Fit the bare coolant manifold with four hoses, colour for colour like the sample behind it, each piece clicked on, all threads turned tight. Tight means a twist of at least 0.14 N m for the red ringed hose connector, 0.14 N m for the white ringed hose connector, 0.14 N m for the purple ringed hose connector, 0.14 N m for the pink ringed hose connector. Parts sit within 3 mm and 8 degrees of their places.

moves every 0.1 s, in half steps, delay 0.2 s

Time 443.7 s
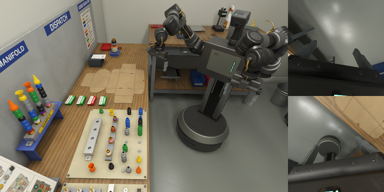C540 R527639491500600500426500567110e553569550 L616627398500600500574500433110e665569439

hold
R500496500 L500496500
R500488500e500490500 L500490500e500490500
R500478500e500478500 L500478500e502478499
R500466500e498464501 L501464502e503464497
R503456500e500456500 L501454502e498456501
R501444502e504450499 L500444500e494454505
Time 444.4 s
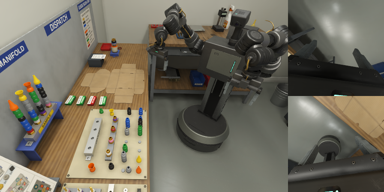C540 R527637491500600500426500567110e553566549 L616625398500600500574500433110e665566440

R500438500e507446496 L500440500e497450505
R500440500e506446498 L500442500e500448503
R500448500e502448499 L500448500e500448500
R500448500e500448500 L500446500e500448500
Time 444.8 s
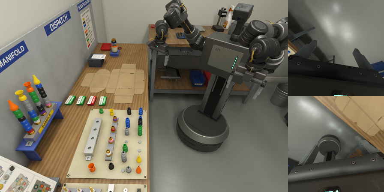C540 R527626491500600500426500568110e554556549 L616614398499600500574500433110e664557440

R500448500e500450500 L500448500e500448500
R500448500e500448500 L500446500e502448499
R501446502e500448500 L500446500e502448499
R500446500e500448500 L502444499e503448500
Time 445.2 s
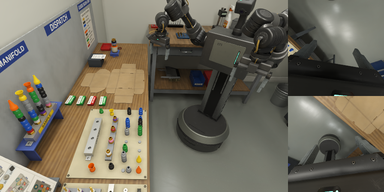C540 R527616491500600500426500567110e554546549 L616604398500600500574500433110e664547440

R500446500e500448500 L500446500e500448500
R500446500e502448499 L500446500e500448500
R501448502e501448502 L500448500e500450500
R500448500e501448502 L500448500e500448500
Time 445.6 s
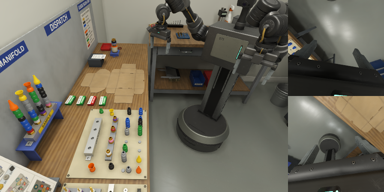C540 R527606491500600500426500567110e554536549 L617594398499600500574500433110e664536440

R500448500e500448500 L500446500e500448500
R500446500e500448500 L500446500e500448500
R500448500e500448500 L500446500e500448500
R501450502e498450501 L500450500e499450498
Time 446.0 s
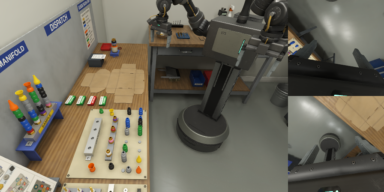C540 R527596491500600500426500568110e554526549 L616584398499600500574500433110e664526440

R501456502e495452504 L500456500e503450497
R500466500e494460502 L500466500e506456492
R500478500e496472501 L500478500e506470495
hold
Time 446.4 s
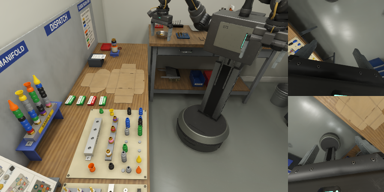C540 R527587491500600500426500568110e553517549 L616575398500600500574500433110e665517440

hold
hold
L500498500
hold
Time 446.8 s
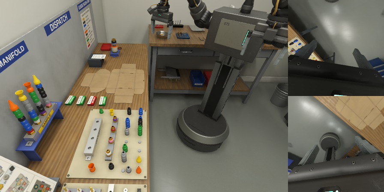C540 R527585491500600500426500567110e553516550 L616574398500600500574500433110e665516439

hold
B503500501
B509500504
B519500509
B529500515
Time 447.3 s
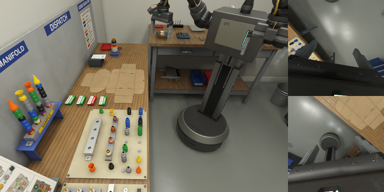C540 R527585491500600500426500567110e552515548 L616573398500600500574500433110e665516438

B540501519
B547501523
R499502493 L501502494 B555501526
B561502528
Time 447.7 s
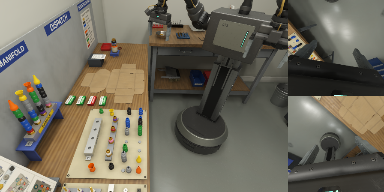C540 R521585475500600500423500564110e542516531 L614573386500600500577500436110e660516427

B566502531
B569502533
R499500496 B571502533
B572502534
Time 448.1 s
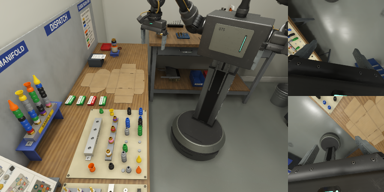C540 R511585443500600500418500557110e527516499 L612573362500600500582500443110e654515406

R502498499 L502500499 B571502533
B569502533
B565502531
B559502528
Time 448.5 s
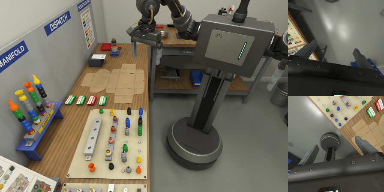C540 R503585404500600500413500549110e514516463 L611573334500600500587500451110e649515382

B553502525
B546501521
B538501516
R499498506 L499496506 B528501512
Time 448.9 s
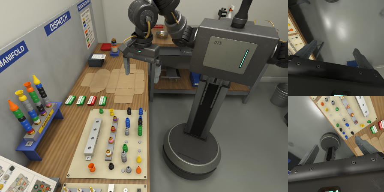C540 R500585373500600500409500542110e506515434 L613574311500600500591500458110e647515364

B518501509
B508500502
B503500497
R502496509 B502500489
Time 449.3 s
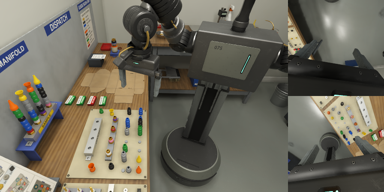C540 R498586359500600500408500539110e504516423 L613574301500600500592500461110e645515357

B504500480
L496502498 B507500470
R495502497 B510500461
R494502499 B512500452
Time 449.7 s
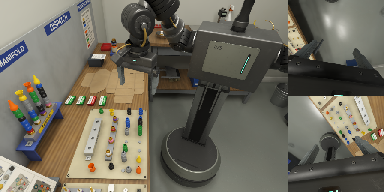C540 R495585364500600500410500543110e501515428 L607573301500600500590500457110e640515354

L496500501 B514500443
B515500436
R498500504 B516499430
B518499424
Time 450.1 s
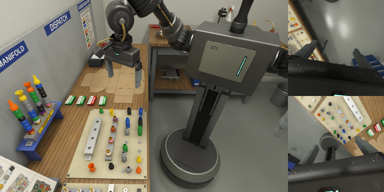C540 R480585377500600500416500555110e495515441 L582573299500600500584500445110e621516347

L498500501 B519499420
R498500501 B520499416
B520499414
L500498503 B521498411
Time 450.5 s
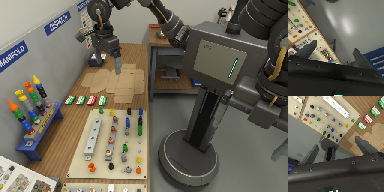C540 R462585403500600500430500571110e490516462 L545573304500600500570500429110e593516343

B521498410
L500498503 B522498409
B521498414
B521498415
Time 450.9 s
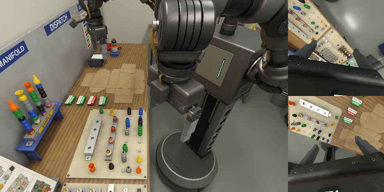C540 R448585436500600500450500586110e491515487 L505573320500600500550500414110e560516346

R503498500 B519499420
B518499424
B517499429
B516499435
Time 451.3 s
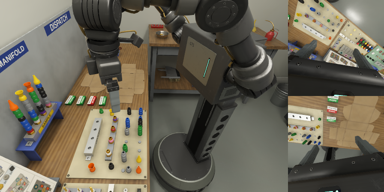C540 R443585469500600500471500596110e497515508 L472573343500600500529500404110e532516356

R502500499 L502500499 B514499443
R500500497 B511499452
B510499460
R502498496 L505498496 B508499470
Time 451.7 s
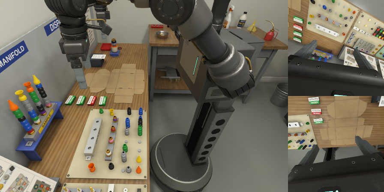C540 R445585495500600500488500599110e504515523 L451573366500600500512500401110e513516366

R502498496 B505500479
B502500489
R501498494 L503498495
L503498495
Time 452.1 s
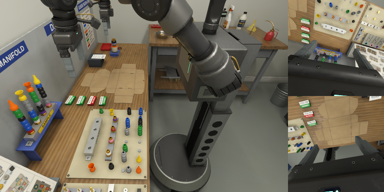C540 R447585506500600500496500600110e507516528 L443573377500600500504500400110e507516371

hold
hold
hold
hold
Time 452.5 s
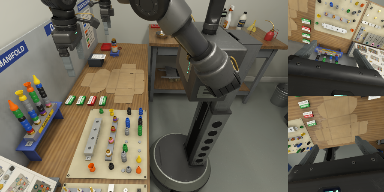C540 R447585505500600500497500600110e507516528 L443573377500600500503500400110e507516371

hold
hold
L504516502500528500494e511490478
L505538506500558500486e521484459
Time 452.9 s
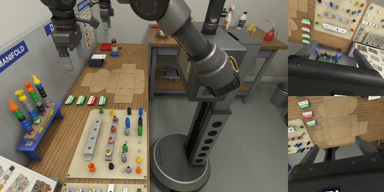C540 R447585506500600500497500600110e507516528 L443573377500600500503500400110e507516371

L509566511500590500500e518488441
L511582514500608500487e502508436
L513592515502618499500e483526436
L510596515502622499491e473540439
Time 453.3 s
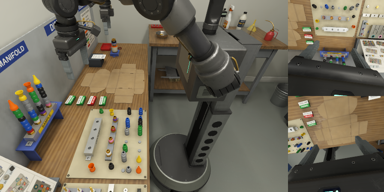C540 R447585506500600500497500600110e507516528 L444582378500600500464500407089e509514362

L510596515500622500500e471546446
L510596515501622502491e469550453
L510594512500620500500e468552462
L510596512500622500491e466554468
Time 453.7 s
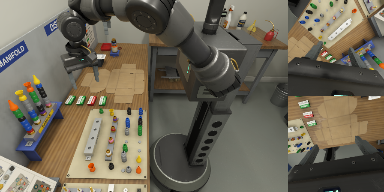C540 R447585506500600500497500600110e507516528 L446600381500600500408500460071e503522352

L509596511500622500500e467556473
L509596511500622500492e469556479
L508596509500622500500e469558481
L508594509500622500491e471556490
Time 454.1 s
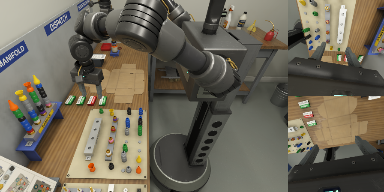C540 R447585506500600500497500600110e507515528 L448618383500600500407500537053e497533347

L506588508500622500500e472554492
L506582508500618500496e476550496
L502562506501596502500
L503546503500572500500
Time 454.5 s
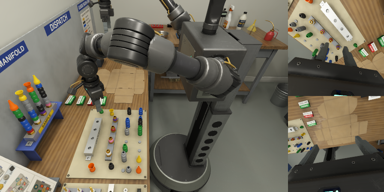C540 R447585506500600500497500600110e507515528 L449635385500600500461500592039e492543346

L501522502500540500500e493516498
hold
hold
L500500500
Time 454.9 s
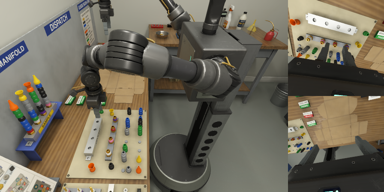C540 R447585506500600500497500600110e507515528 L449643386500600500502500600039e490547346

hold
L506510501500484500500
L515524503500456500500
L529548504500430500500
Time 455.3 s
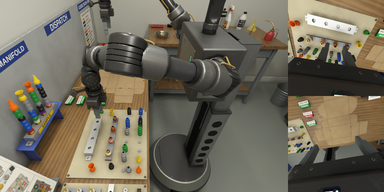C540 R447585506500600500497500600110e507516528 L450643386500600500500500600039e490547345

L541572505500420500500
L546582506500418500500
L545578507500420500500e487562485
L539564506500418500500e491550486
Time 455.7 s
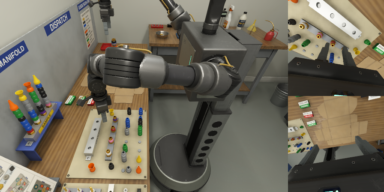C540 R447585506500600500497500600110e507516528 L456655386500600500454500589039e487557342

L528546505501420502500e494540492
L518528503501434502500
L508512501500462500500
hold
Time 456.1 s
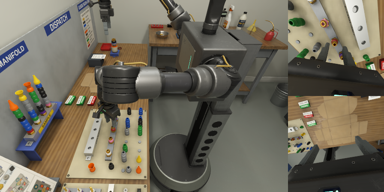C540 R447585506500600500497500600110e507515528 L462665387500600500417500556039e486565340

hold
hold
L500524500
L500548500500502500500
L502564499
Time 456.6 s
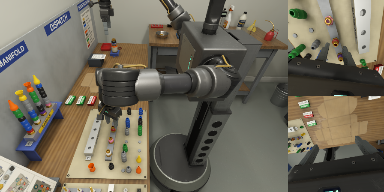C540 R447585506500600500497500600110e507515528 L462665387500600500414500551039e486566340

L500556500
L502538499
L501520502
L500506500
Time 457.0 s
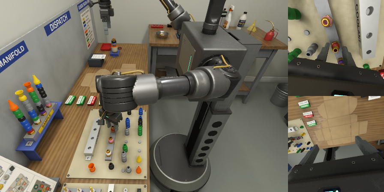C540 R447585505500600500497500600110e507515528 L462676387500600500414500551039e484574341

hold
hold
L500500500500500500479
hold
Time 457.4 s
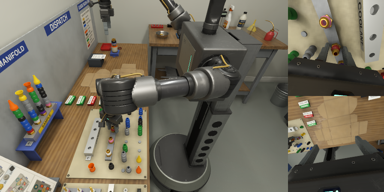C540 R447585506500600500497500600110e507515528 L462677387500600500414500551039e484575341

hold
hold
hold
hold
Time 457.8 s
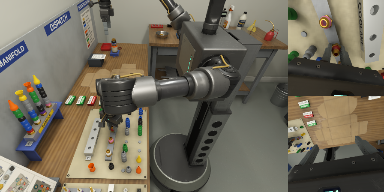C540 R447585506500600500497500600110e507515528 L462678387500600500414500551024e484575341

L500500500500500500492
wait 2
L500486500500492500500
L497472497500480500500
L487454485500446500500e510470481
L477448469500412500500
L462458451500388500500
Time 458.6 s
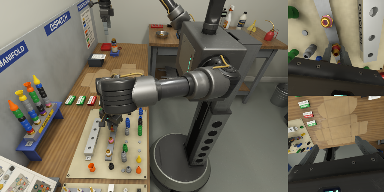C540 R447585506500600500497500600110e507515528 L462675387500600500410500544024e485573339

L450474440500382500500
L443490431500380500500
L443496431500382500500e509514477
L445502431500384500500e507514481
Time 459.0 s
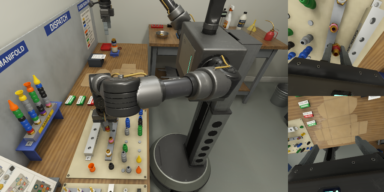C540 R447585506500600500497500600110e507516528 L455667378500600500403500476024e488572333

L444500432498382501500
L449500438498382501500
L458500446500382500500e500510497
L471500462500382500500e498506504
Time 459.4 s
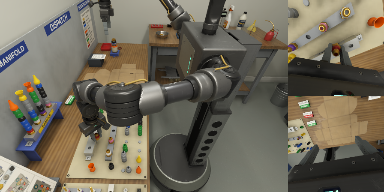C540 R447585506500600500497500600110e507516528 L444667365500600500447500415024e489576331

L481498477498390501500e498506501
L490498491498426501500
hold
L500500500500492500500
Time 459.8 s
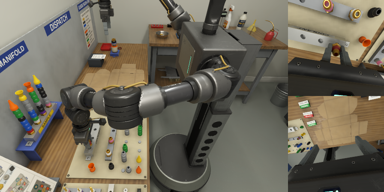C540 R447585505500600500497500600110e507515528 L438668358500600500517500402024e488577331

hold
hold
hold
L503514500
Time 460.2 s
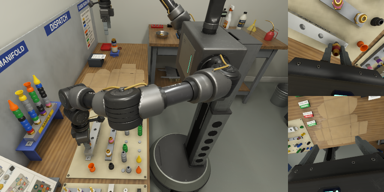C540 R447585505500600500497500600110e507515528 L438668358500600500525500403024e488578331

L503526500
L503528500
L500516500500508500500
L500506500500550500500
L500500500501598502500
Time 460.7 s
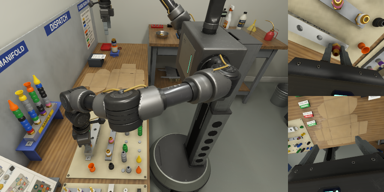C540 R447585505500600500497500600110e507515528 L438672358500600500525500403024e488580331

L500500500501630502500e499470506
L499500498500638500500
L499500498500638500500
L499500498500636500500
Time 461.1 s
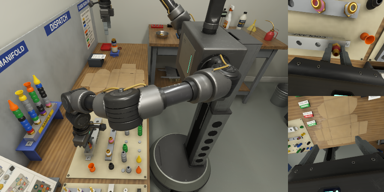C540 R447585506500600500497500600110e507516528 L439672358500600500464500407024e488576332

L499500498500638500500e498494504
L499500498500638500500
L499500498500640500500e500500500
L496500498500640500500e498500504
